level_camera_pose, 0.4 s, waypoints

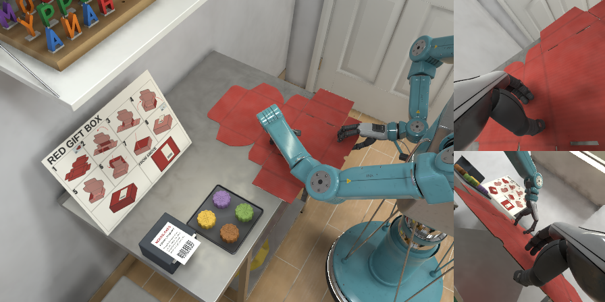R 417 1108 878, -56 82 13, -80 -57 18, 45, tips 15 17 124, 21 77 125, 4 76 125. L 161 1099 907, 0 100 -1, -13 -1 -99, 45, tips 15 -17 124, 21 -76 125, 4 -77 125. Base. Camera 1116, 0 80 60, 100 0 0
R604777470444582513420443518045t500500500i500500500m500500500 L540775477500600499487499401045t500500500i500500500m500500500 B500500500

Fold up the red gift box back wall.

R604776470444582513420443518045t501499500i500500499 L540776476500600499487499401046i500499501m500500501
